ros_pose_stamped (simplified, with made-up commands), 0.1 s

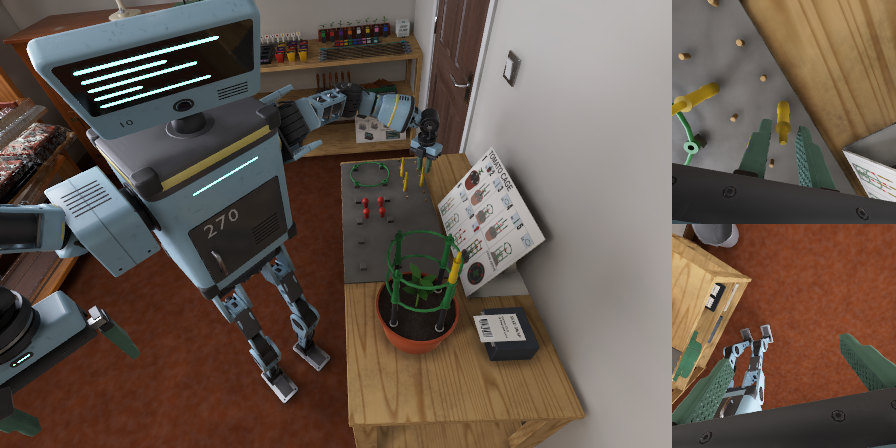R 374 -375 559, 3 0 -100, 0 -100 0, 110. L 144 757 98, 0 0 -100, 100 0 0, 26. Base. Camera 730 -242 973, -53 45 -72, 71 70 -9
right_pose: {position: {x: 0.3742, y: -0.3754, z: 0.5585}, orientation: {x: -1.000, y: 0.000, z: -0.017, w: 0.000}}
right_gripper: {position: 0.1100}
left_pose: {position: {x: 0.1442, y: 0.7568, z: 0.0976}, orientation: {x: 0.708, y: 0.706, z: -0.001, w: 0.002}}
left_gripper: {position: 0.0257}
base: {forward: 0.0000, left: 0.0000, turn_left: 0.000}

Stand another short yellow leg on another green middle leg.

right_pose: {position: {x: 0.3745, y: -0.3756, z: 0.5585}, orientation: {x: -1.000, y: 0.000, z: -0.017, w: 0.000}}
left_pose: {position: {x: 0.1438, y: 0.7564, z: 0.0919}, orientation: {x: 0.708, y: 0.707, z: 0.000, w: 0.003}}
